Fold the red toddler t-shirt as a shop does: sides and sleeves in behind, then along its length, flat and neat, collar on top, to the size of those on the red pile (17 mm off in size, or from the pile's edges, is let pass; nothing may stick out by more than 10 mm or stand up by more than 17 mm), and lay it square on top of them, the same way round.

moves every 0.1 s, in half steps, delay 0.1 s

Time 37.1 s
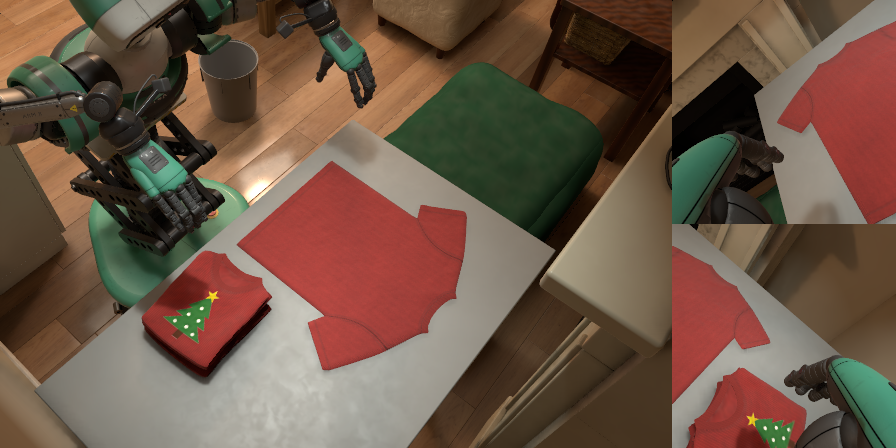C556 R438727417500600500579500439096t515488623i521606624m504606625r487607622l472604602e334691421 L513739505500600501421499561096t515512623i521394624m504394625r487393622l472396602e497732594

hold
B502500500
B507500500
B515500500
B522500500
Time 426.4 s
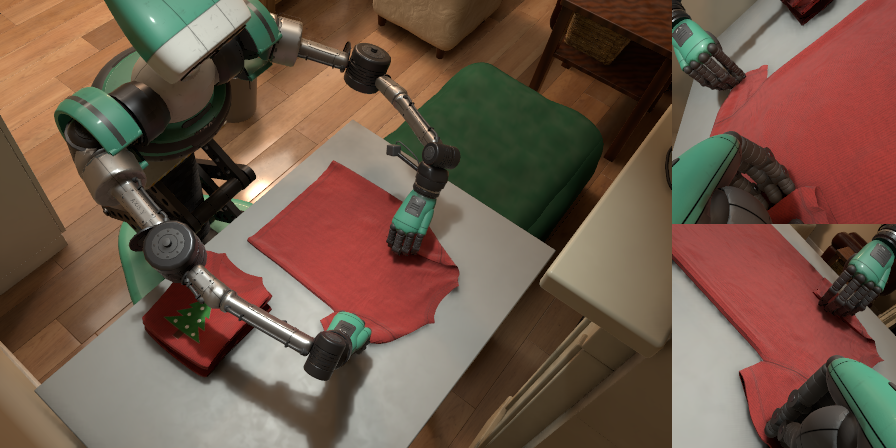C556 R515790375500600500545499589000t514554621i522548625m503548626r487547622l472549609e439739397 L549790441502600499553500585016t515466622i521435624m504434624r488436622l472433609e530749535

Lt500501501i500500501m500501501l500502500
Lt500504502i500499501r500502500l500502500
Lt500504501m500501500r500503500l500503500
Lt500504501
Lr500502500
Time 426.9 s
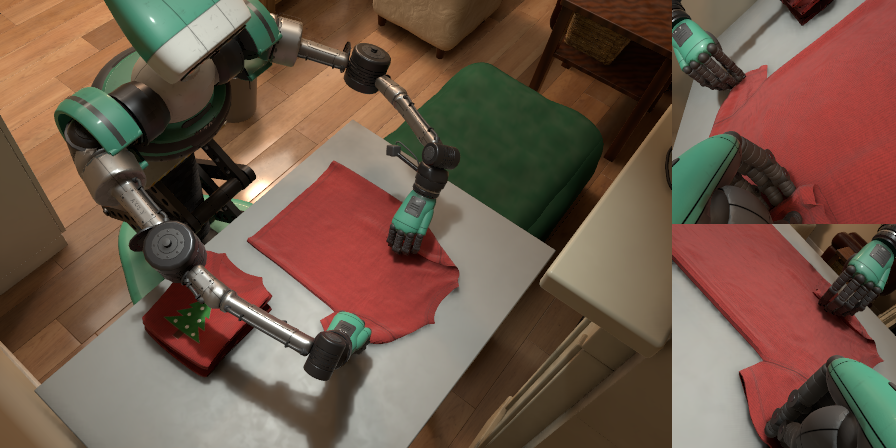C556 R515790375501600501545499589000t514554621i522548625m503548626r487547622l472549609e439739397 L549790440502600498553500585013t516465623i521436625m504436625r488439622l472437609e530749535

hold
Lt500503501
hold
Lt500503501
Lt500503501i500499500
L502502500t500499500i500501500m500501500
L502502502t501488496i500507498m500504499
L505502506t502476491i500513496m500507498
L505502508t504471486i499516494m501509496r500501500l501501500
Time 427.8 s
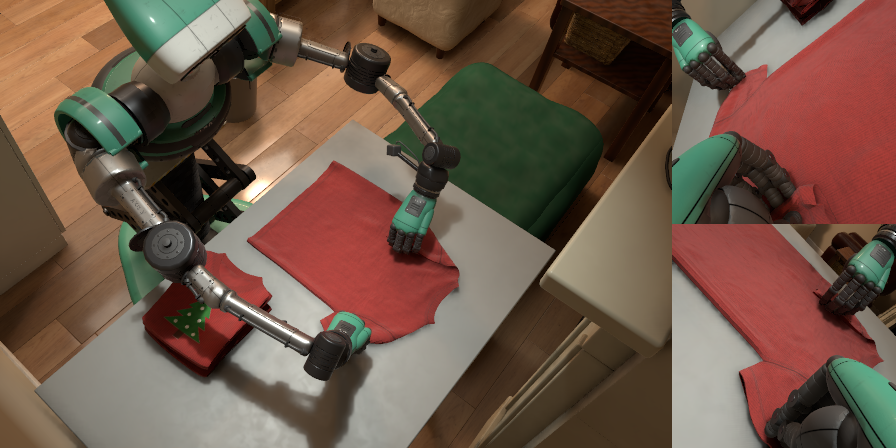C556 R515790375500600501545499589000t514554621i522548625m503548626r487547622l472549609e439739397 L550790441502600499553500585001t516456620i521442623m504440624r488440622l472438609e530749536

L505502508t503479489i499513495m501507497r500502500l501502500
L505502508t503480490i499515495m500507498r500503500l500503500
L505502508
L505504508t503480489i500517494m500507498r500502500l500502500
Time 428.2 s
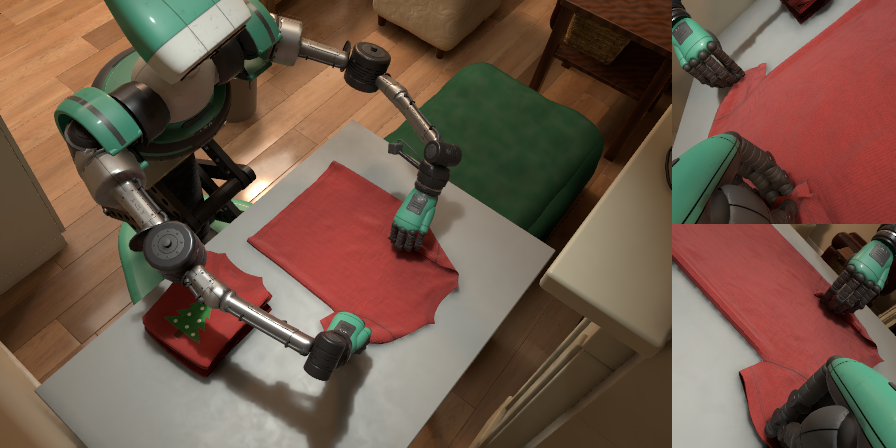C556 R515790375501600501545499589000t514554621i522548625m503548626r487547622l472549609e439739397 L551790443502600498553501585000t516453620i520440624m504443624r488443622l472441609e530749537

L505504506502500500500t503479488i500518493m501508497r500502500l500503500
L504504504r500502500
Li499518493r500502500
Lt502478488i498519493
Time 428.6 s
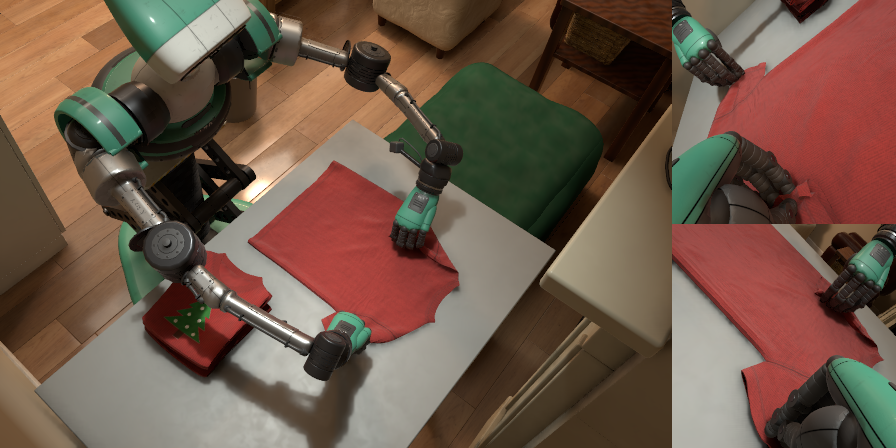C556 R515790375501600501545499589000t514554621i522548625m503548626r487547622l472549609e439739397 L551790443502600499553500585000t516453620i521440625m504444624r488446622l472444609e530749537

Lm500507497
Lr500501500l500501500
Lt503477488m500508497
Li500520493r500501500
Li500520492r500501500
L502506502t503476487i499521492m501508496r500502500l500501500
L500506502m501508496l500502500
hold
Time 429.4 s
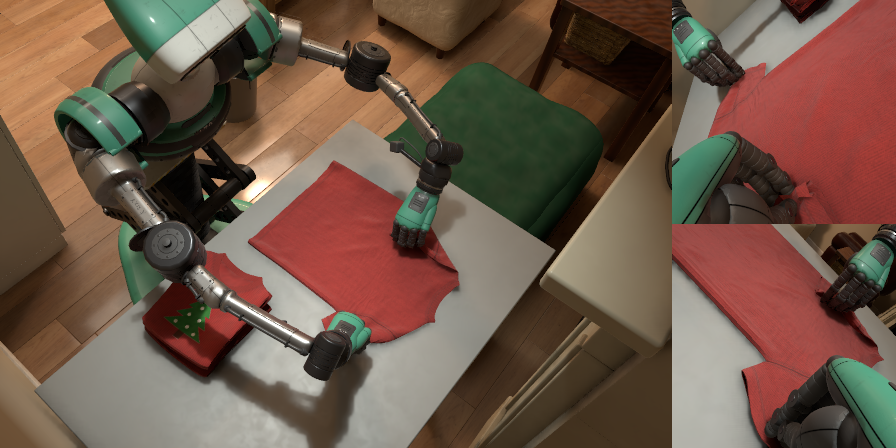C556 R515790375501600500545499589000t514554621i522548625m503548626r487547622l472549609e439739397 L551790443502600499553500585000t515452621i518440626m504446624r488448622l472446609e530749537

Lt504476486i501522491m501508496
hold
Lm501509496
hold
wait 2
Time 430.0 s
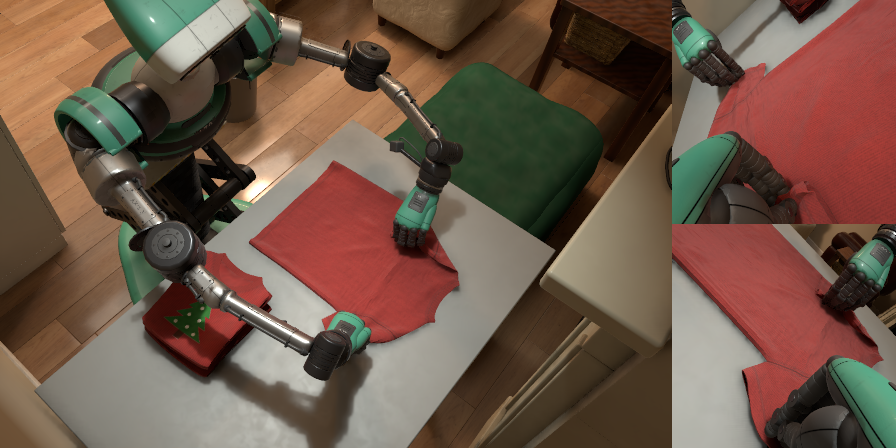C556 R515790375501600500545499589000t514554621i522548625m503548626r487547622l472549609e439739397 L551790444502600499553500585000t517452621i516440626m504448624r488449622l472447609e530749537

Lr500501500
L502504500
L500498498
L498492496
L497486494
L497482494
L497480494
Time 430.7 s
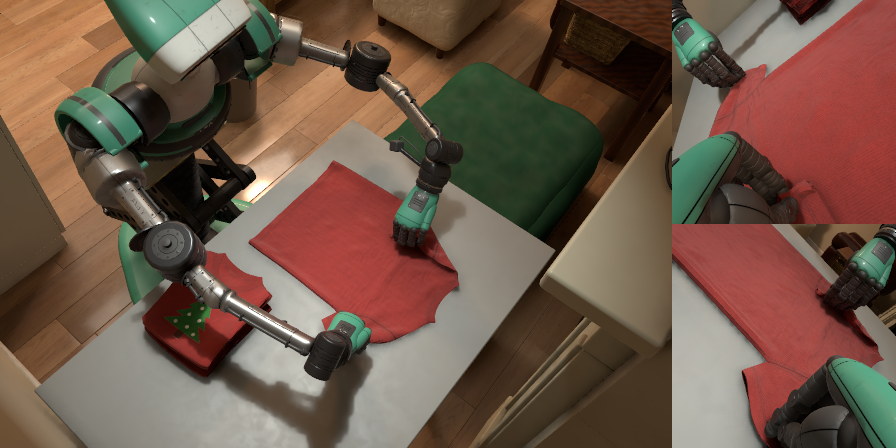C556 R515790375500600501545499589000t514554621i522548625m503548626r487547622l472549609e439739397 L551788443502600499553500585000t518452621i516440626m504448624r488449622l472447609e530748536

L498482496
L496482496
L496484496
hold
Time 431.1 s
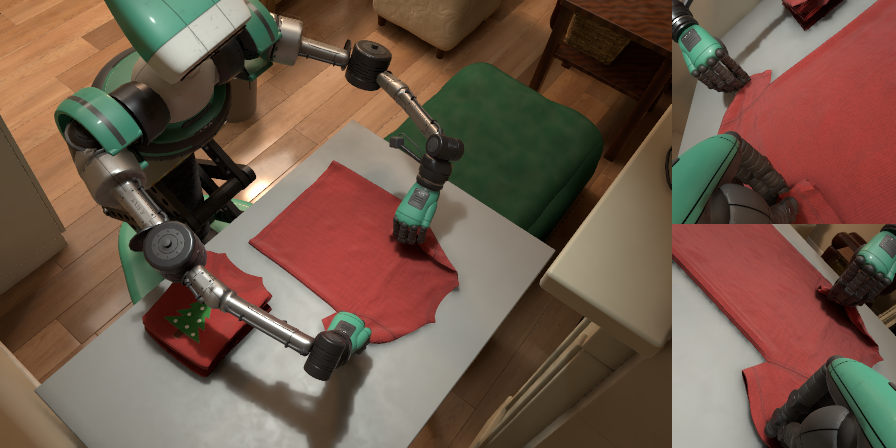C556 R515790375500600500545499589000t514554621i522548625m503548626r487547622l472549609e439739397 L550784442502600499553500585000t518452621i516440626m504448624r488449622l472447609e531747536

hold
hold
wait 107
R498482500
R498462502
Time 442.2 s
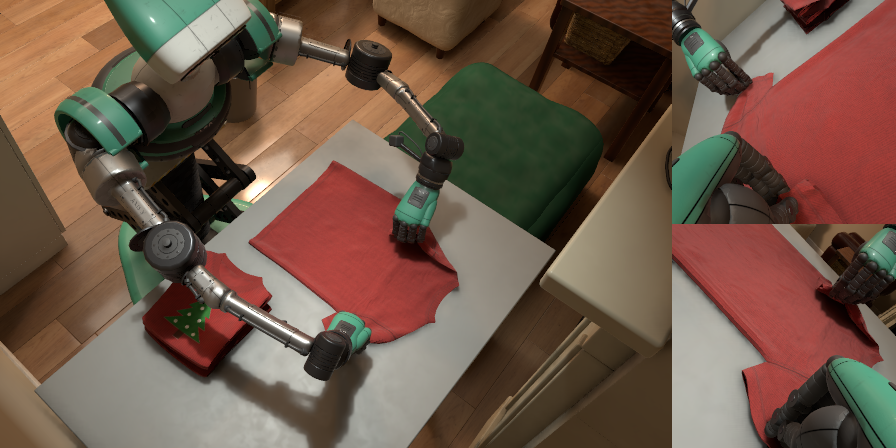C556 R515789375500600501545499589000t514554621i522548625m503548626r487547622l472549609e438738397 L550784442502600499553500585000t518452621i516440626m504448624r488449622l472447609e531747536

R499452506
R497458510
R495466513
R494474517500502502500
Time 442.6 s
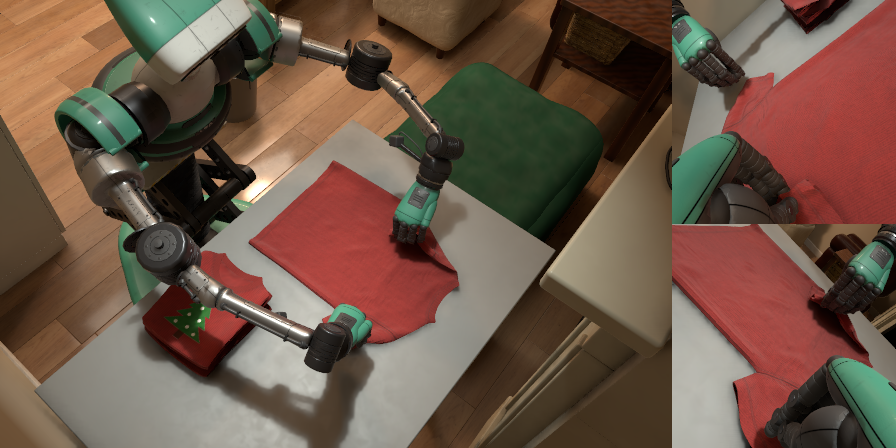C556 R514781377500600500545500589000t514554621i522548625m503548626r487547622l472549609e435736394 L550784442502600499553500585000t518452621i516440626m504448624r488449622l472447609e531747536

R490476523500504502500t501489503i500503501m501502499r500504500l500504500
R489478527500504500500t500489503
R490486521t500490502i501502501m500502500
Rt499493501
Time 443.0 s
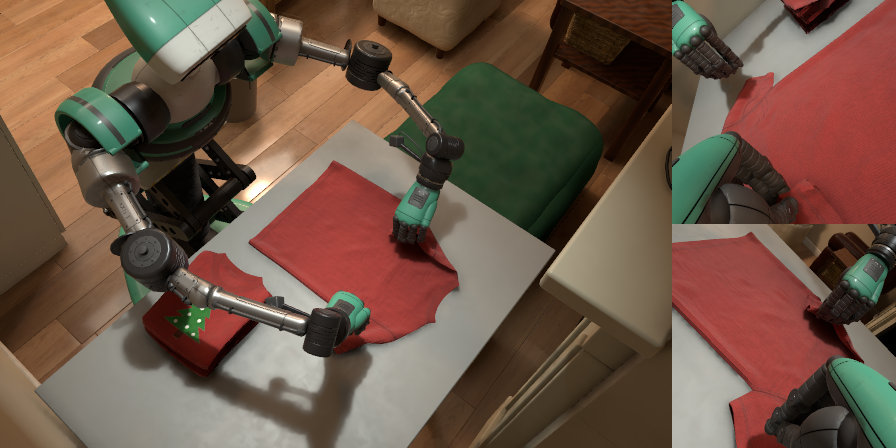C556 R512776382500600500547500588000t514552621i523550626m503550625r487550622l472552609e429736390 L550784442502600499553500585000t518452621i516440626m504448624r488449622l472447609e531747536

R500500502t499492501
Rt498494501i501501500m500501500
Rt498495501m500501500
R498496504t498495501i502503501
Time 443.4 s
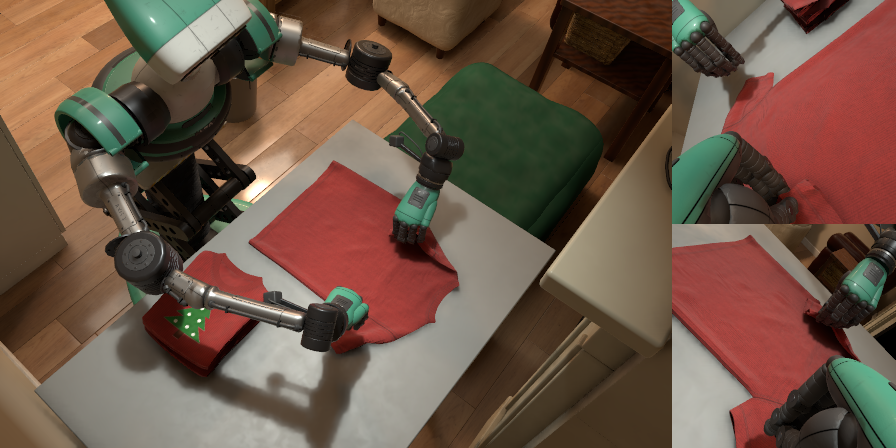C556 R512776382500600500547500588000t514550620i523548625m503549625r487551622l472553609e428736390 L550784442502600499553500585000t518452621i516440626m504448624r488449622l472447609e531747536

R494488519500502500500t497490501i502507502m499506501r500505500l500505500
R488478538500504500500t497480502i502516504m499511502r500511500l498511500e466494482
R479476550500504500500t496474502i503520504m499515501r500514500l500515500
R476476559500504500500t499479502i501518502m500512500r501509499l501513500
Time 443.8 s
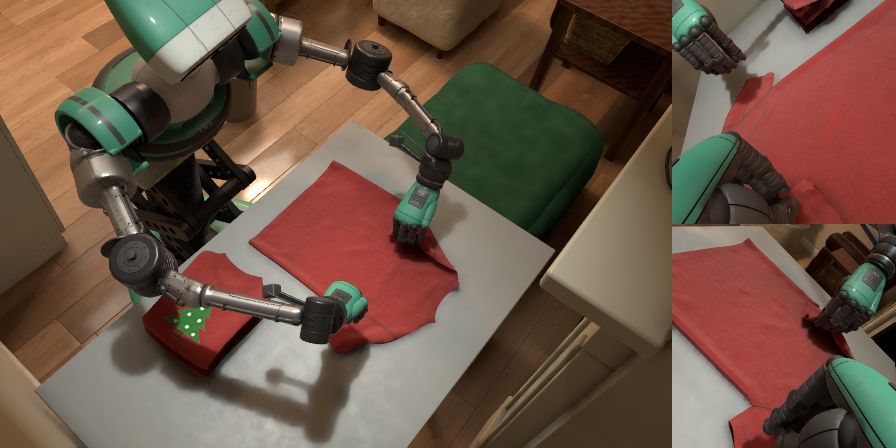C556 R510773388500600500549500587011t511534621i526561628m502558626r487561622l471563609e423736387 L550784442502600499553500585000t518452621i516440626m504448624r488449622l472447609e531747536

R475480565502504500500t501490501i499509500m501511500r500508500l501508500
R475482571502504500500t502497501i499506499m501507500r500505500
R474484575500504500500t502499501i499506499m501504500
R474484577500504500500t502500502i498506499e469494489
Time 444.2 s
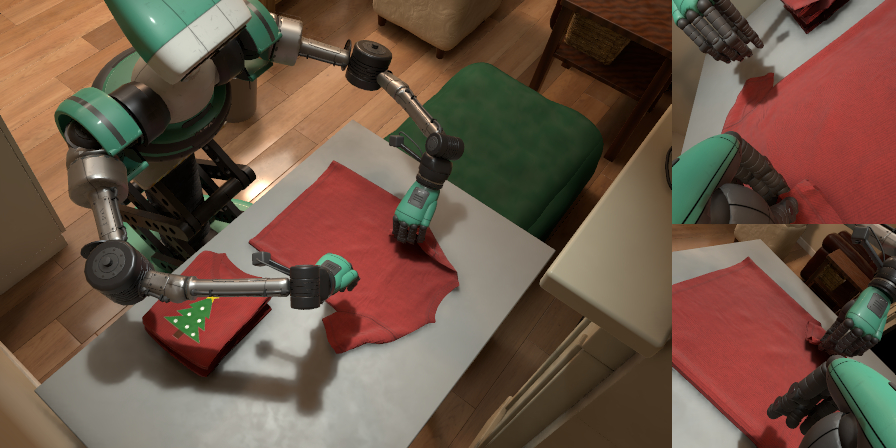C556 R506770400500600500551500586029t512524622i524567629m503569626r488568622l472570609e414736384 L550784442502600499553500585000t518452621i516440626m504448624r488449622l472447609e531747536

R475486581502504502500i498502499
R477488581502504502500t501501501i498498498
R480492581500504500500
R484494576500504500500
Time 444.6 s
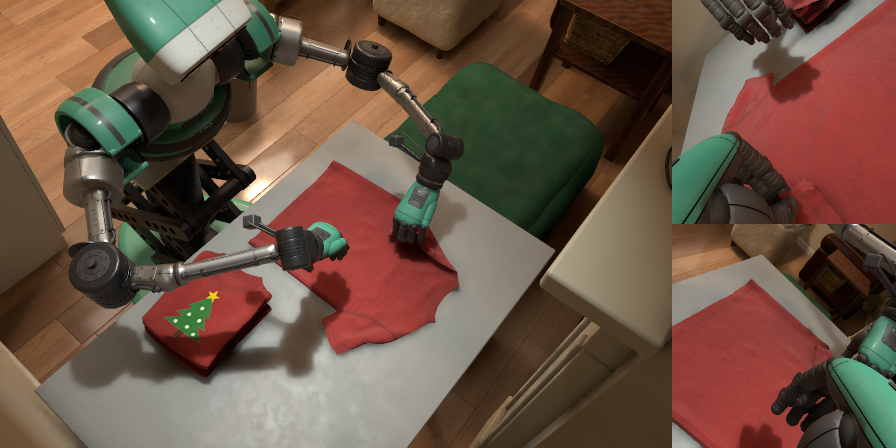C556 R501767417500600500553500585030t514524624i522569627m504569626r488569622l472570609e410736383 L550784442502600499553500585000t518452621i516440626m504448624r488449622l472447609e531747536

R486498576500504500500t501501501i499500499m500499500
R488500576502504500500
R488500578502504500500e508492503
R488500580500504500500
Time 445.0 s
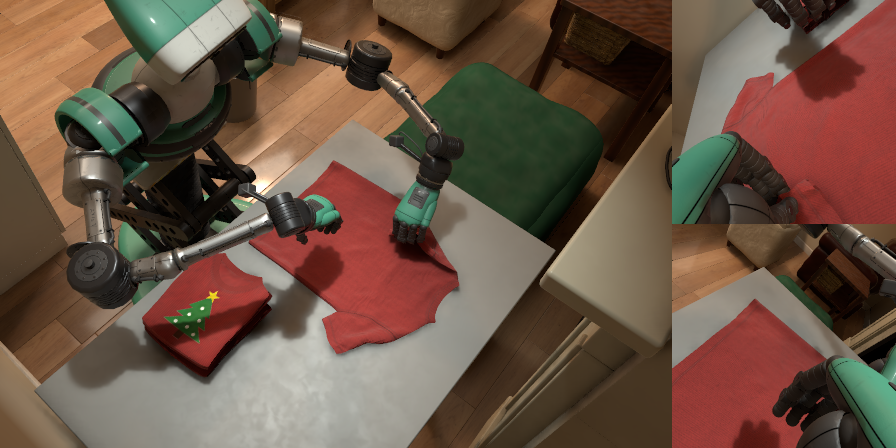C556 R499767432500600500556500583028t515525625i521568625m504568626r488569622l472570609e411735383 L550784442502600499553500585000t518452621i516440626m504448624r488449622l472447609e531747536

R491500583500504500500
R491504583
R495504581500502500500
R497504581500504500500
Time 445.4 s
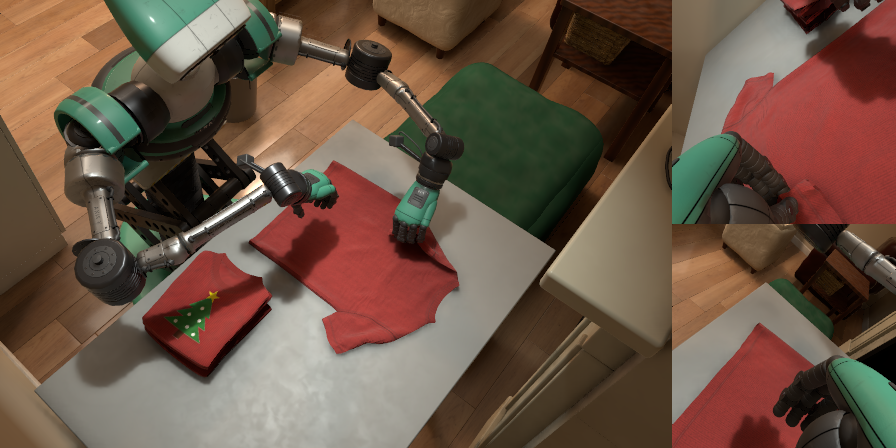C556 R497767449500600500558500582028t515525625i521569625m504568626r488569622l472570609e416734384 L550784442502600499553500585000t518452621i516440626m504448624r488449622l472447609e530747536

R500504578e540488514 L500498500
R502504574502504500500
R505506568
R509506563500502500500
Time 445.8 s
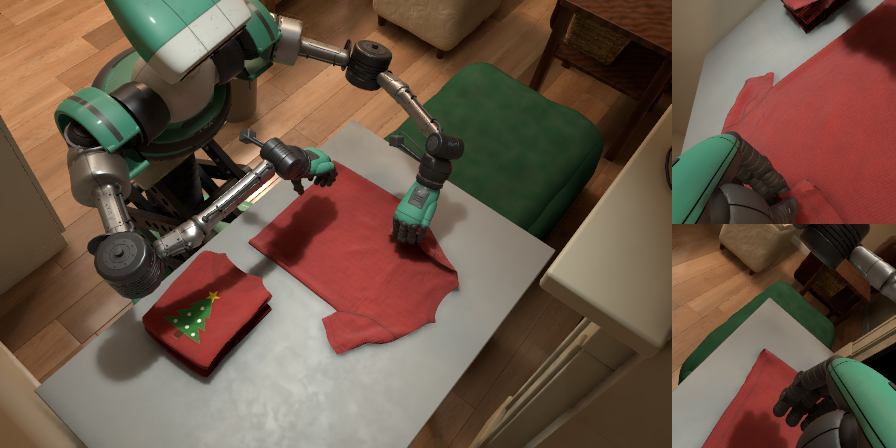C556 R497768465500600500560500580028t515525625i521569625m504568626r488569622l472570609e425732388 L550784442502600499553500585000t518452621i516440626m504448624r488449622l472447609e531747536

R514506559500502500500
R518506554500504500500
R519506546
R522506540
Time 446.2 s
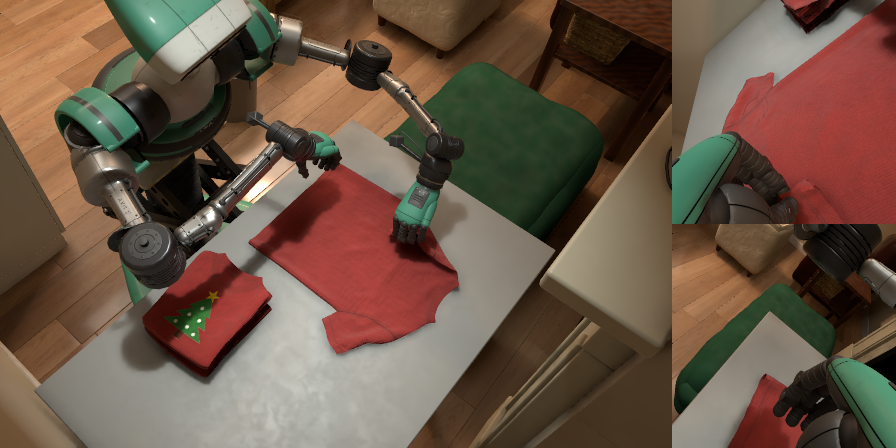C556 R500770476499600500561501579028t515525625i521569625m504568626r488569622l472570609e434732393 L550784442502600499553500585000t518452621i516440626m504448624r488449622l472447609e531747536

R524510538e533496525
R526516535
R526522535
R524528534
